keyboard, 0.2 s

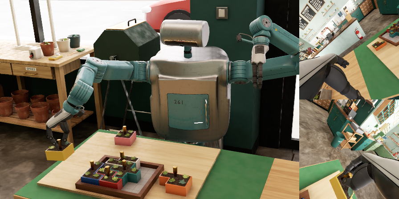R -382 681 1352, 0 100 -1, -100 0 -6, 6, tips 15 34 124, 24 55 125, 6 55 124. L 388 517 1485, 0 100 -1, 20 1 98, 96, tips 15 12 123, 21 -106 124, 4 -106 125. Base. Camera 861, -2 36 93, 100 6 0

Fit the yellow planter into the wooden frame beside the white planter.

R> d4 r1 w2 q4 x6
